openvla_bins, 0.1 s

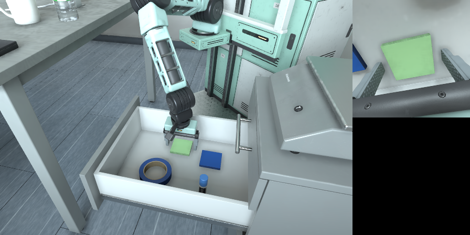R 20 105 902, 3 72 69, -97 -14 19, 100. Camera 656, 0 -79 -61

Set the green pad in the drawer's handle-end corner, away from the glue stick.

128 129 129 128 128 128 232
